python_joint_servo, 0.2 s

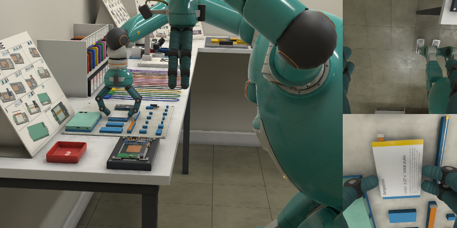R joints 127 70 -106 95 -75 70 46, 554 -240 779, -2 0 -100, -100 -1 2, 56, tips 0 -37 135, 12 36 136, -12 36 136. L joints 133 117 -63 122 -55 115 -47, 321 382 1038, 0 0 -100, 0 -100 0, 126, tips 0 75 145, 12 -74 147, -12 -74 147. Torso joints 337. Base. Camera 250 1468 1251, 8 -96 -26, -100 -9 2
right.servo_j([2.219, 1.221, -1.848, 1.660, -1.310, 1.217, 0.809])
right.gripper.move(0.056)
right.move_thumb(0.000, -0.037, 0.135)
right.move_index(0.012, 0.036, 0.136)
right.move_middle(-0.012, 0.036, 0.136)
left.servo_j([2.319, 2.049, -1.105, 2.124, -0.963, 2.007, -0.821])
left.gripper.move(0.126)
left.move_thumb(0.000, 0.075, 0.145)
left.move_index(0.012, -0.074, 0.147)
left.move_middle(-0.012, -0.074, 0.147)
torso.move(0.337)
base.move(0.000, 0.000, 0.000)

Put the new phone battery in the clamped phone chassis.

right.servo_j([2.213, 1.219, -1.848, 1.660, -1.314, 1.211, 0.811])
right.move_thumb(0.000, -0.037, 0.134)
right.move_index(0.012, 0.035, 0.135)
